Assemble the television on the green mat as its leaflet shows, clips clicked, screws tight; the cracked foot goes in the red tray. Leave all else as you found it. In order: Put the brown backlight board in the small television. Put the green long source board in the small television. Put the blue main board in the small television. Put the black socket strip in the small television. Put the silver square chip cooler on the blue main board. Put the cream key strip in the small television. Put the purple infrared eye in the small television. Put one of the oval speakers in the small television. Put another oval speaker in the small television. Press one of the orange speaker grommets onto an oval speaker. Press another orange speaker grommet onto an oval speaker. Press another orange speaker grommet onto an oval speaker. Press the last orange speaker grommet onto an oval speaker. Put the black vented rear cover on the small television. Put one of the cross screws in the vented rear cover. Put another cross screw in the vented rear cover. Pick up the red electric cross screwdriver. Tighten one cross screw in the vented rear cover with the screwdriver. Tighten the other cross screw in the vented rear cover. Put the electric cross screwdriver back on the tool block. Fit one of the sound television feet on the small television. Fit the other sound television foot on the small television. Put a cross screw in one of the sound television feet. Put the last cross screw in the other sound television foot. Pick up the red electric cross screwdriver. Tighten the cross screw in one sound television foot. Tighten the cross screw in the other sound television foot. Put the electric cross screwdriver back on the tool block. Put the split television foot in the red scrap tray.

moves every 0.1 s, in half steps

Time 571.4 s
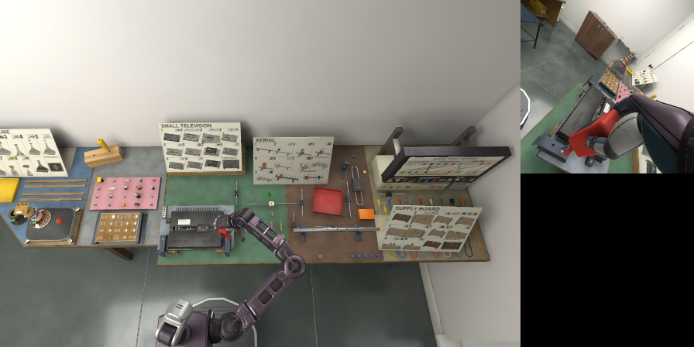C564 R465861352499600505400499510033t525517604i516565605m502561605r489558601l476559592e536827305

Rt493532488
Rt492533488
hold
Rt492533488
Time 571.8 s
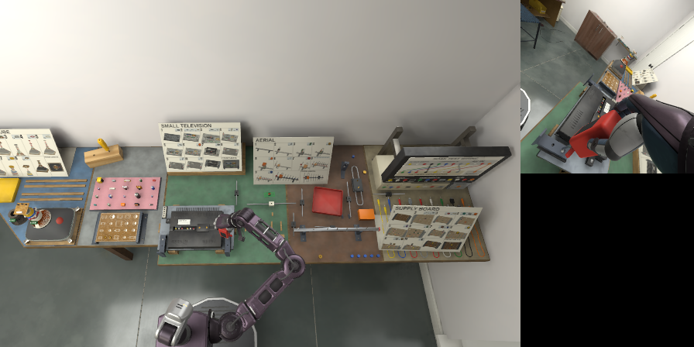C564 R465862352499600504401499510034t521516605i515565605m502562605r489560602l476559592e536827305

R499496497
R498486499t493533488m502490497r501497500e501488498
R498472499
R494454503500504500500t494534487i501478494
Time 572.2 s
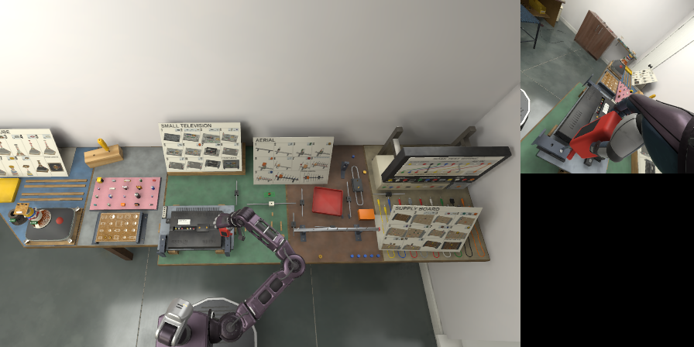C564 R466859352499600504401499510036t515515605i516564605m503563605r489563602l476559592e536826305

R488442510500508500500
R482448522503516499500
R476464533503522499500i501480494
R473480540501526498500
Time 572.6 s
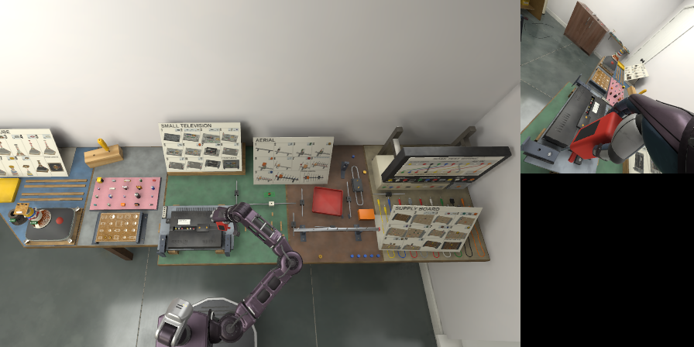C564 R462850357500600505402499521036t510514604i517562605m504564605r489564603l476559592e533822308

R473488543500528500500
R472492542502528501500t503535488i499482495r501493498
R472494542502530501500
R465496550503536499500e466478523
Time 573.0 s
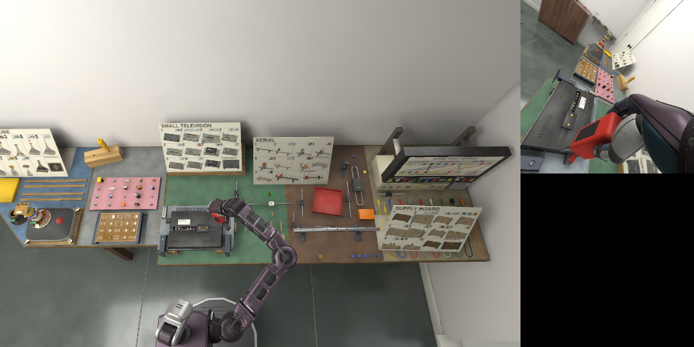C564 R457849366501600505408499540036t510514604i517562605m504563605r490564602l476559592e527820312

R458498564503544499500
R452498574503550499500
R449498581501554498500t504536487r500494499
R447496585503556499500
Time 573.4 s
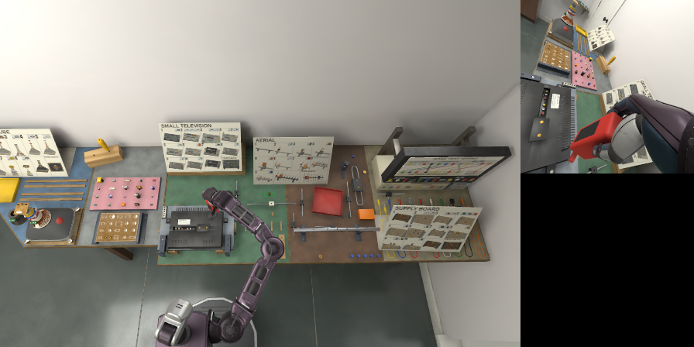C564 R450850379503600504424499565036t510514604i517562605m504563605r490564602l476559592e516815319

R445494584503556499500
R448494583503556499500
R449496581503554499500
R452496574504550497500
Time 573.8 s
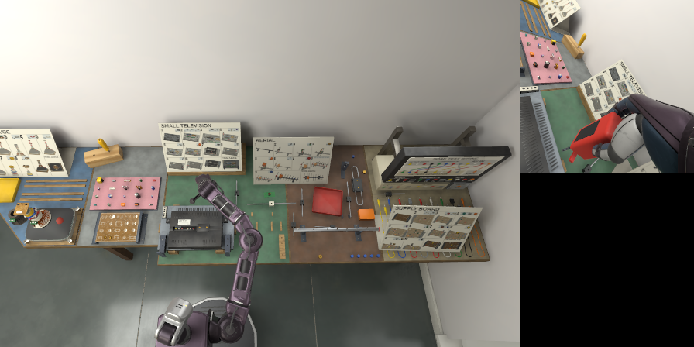C564 R439849398504600503456499590036t511514604i517562605m504563605r489564602l476559592e496813326

R459498562504544497500
R470498545503532499500
R481498528503520499500
R492496511503510499500t504536487
